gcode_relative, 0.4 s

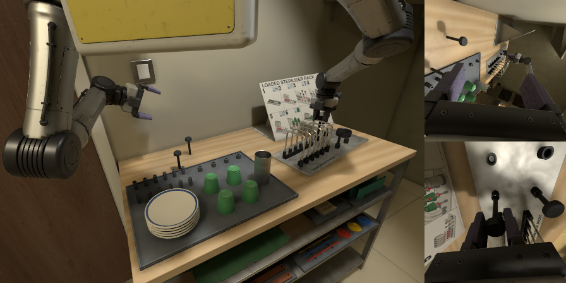R 569 -415 119, 0 0 -100, -59 -81 0, 30. L 277 248 266, 65 -61 -45, 24 -39 89, 94. Base. Camera -401 -181 474, 86 25 -45, 25 -97 -6

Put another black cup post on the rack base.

T1 G91 G1 X-0.8 Y-1.5 Z-8.7 A0.8 B-0.8 C0.0 S25.7
